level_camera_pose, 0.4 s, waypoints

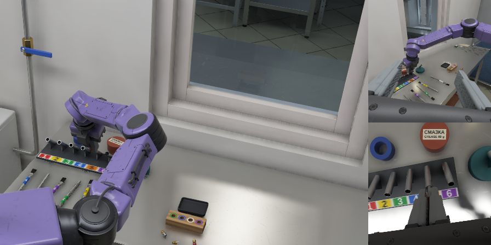R -220 1160 1582, 10 94 33, 96 0 -30, 8. L -527 901 1278, 90 7 42, 41 18 -90, 94. Camera 1243, 3 55 83, 100 -6 0
R445790645510594533596500470008 L368725569590507542541518410094

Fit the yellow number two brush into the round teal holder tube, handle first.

R445789645510594534596500470032
